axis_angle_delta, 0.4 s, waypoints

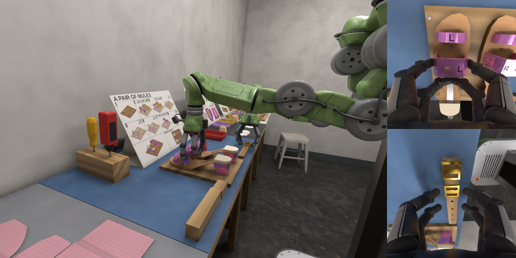R 436 -148 33, 0 28 -96, -100 0 0, 42, tips 18 -29 147, 18 29 147, -18 29 147, -18 -29 147. L 576 186 67, -2 0 -100, 1 -100 0, 56, tips 18 34 146, 18 -38 146, -18 -5 140, -18 5 140. Base. Camera 303 816 347, 39 -88 -26, -91 -41 4

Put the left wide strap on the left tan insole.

right position: 0.0 0.0 -0.1; rotation: -0.04 0.22 -0.97 0.3; gripper: 4.3; thumb: 0.0 0.0 0.0; index: 0.0 0.0 0.0; middle: 0.0 0.0 0.0; ring: 0.0 0.0 0.0
left position: -0.1 0.0 -1.0; gripper: 4.2; thumb: 0.0 -3.7 -1.3; index: 0.0 5.2 -2.2; middle: 0.0 2.2 -1.5; ring: 0.0 -2.4 -1.5
base: 0.0 0.0 0.0
